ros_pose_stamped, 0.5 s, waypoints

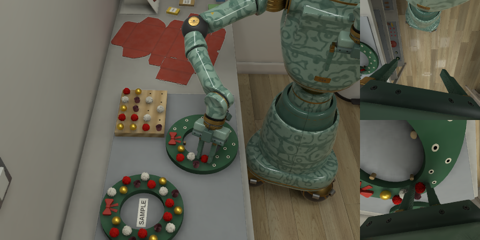R 607 -351 51, 41 -8 -91, 19 98 0, 29. L 348 28 312, 0 0 -100, 0 100 0, 110. Base. Camera 1393 -209 1105, -65 -19 -74, -28 96 0
right_pose: {position: {x: 0.6070, y: -0.3508, z: 0.0508}, orientation: {x: 0.093, y: 0.972, z: -0.018, w: 0.215}}
right_gripper: {position: 0.0294}
left_pose: {position: {x: 0.3477, y: 0.0284, z: 0.3115}, orientation: {x: 0.000, y: -1.000, z: 0.000, w: 0.000}}
left_gripper: {position: 0.1100}
base: {forward: 0.0000, left: 0.0000, turn_left: 0.000}

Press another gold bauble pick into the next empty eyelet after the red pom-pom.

right_pose: {position: {x: 0.5842, y: -0.3826, z: 0.0921}, orientation: {x: 0.113, y: 0.970, z: -0.023, w: 0.215}}
right_gripper: {position: 0.0374}
left_pose: {position: {x: 0.3479, y: 0.0283, z: 0.3114}, orientation: {x: 0.000, y: -1.000, z: 0.000, w: 0.000}}
base: {forward: 0.0001, left: 0.0001, turn_left: 0.000}
